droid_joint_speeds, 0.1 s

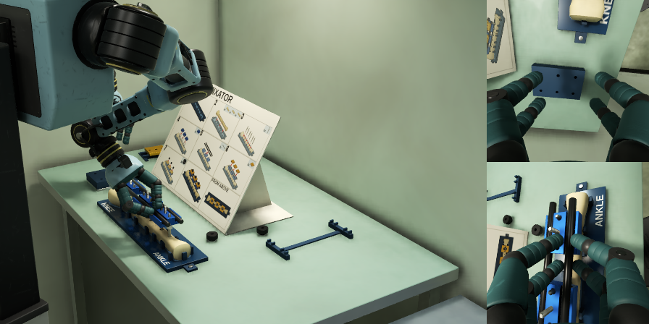R joints 64 -16 -124 77 -111 103 127, 289 -17 89, 19 -64 -75, -89 21 -40, 7, tips 18 -12 131, 19 11 130, -19 13 131, -19 -13 131. L joints 91 59 -123 105 -99 59 -144, 427 285 140, 0 -1 -100, -98 22 0, 58, tips 19 38 131, 19 -36 131, -19 -36 131, -19 36 131. Torso joints 908. Base. Camera -709 -1137 795, 71 60 -37, 65 -76 0

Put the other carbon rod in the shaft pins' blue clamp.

[0.00, 0.00, 0.00, 0.00, 0.00, 0.00, 0.00, 0.79, 0.000, 0.000, 0.000, 0.000, 0.010, 0.001, 0.000, 0.000, 0.000, 0.000, 0.000, 0.000, -0.07, 0.05, 0.09, -0.27, 0.13, 0.00, 0.71, 0.38, 0.000, 0.000, 0.000, 0.000, 0.000, 0.000, 0.000, 0.000, 0.000, 0.000, 0.000, 0.000, 0.000, 0.000, 0.000, 0.00]
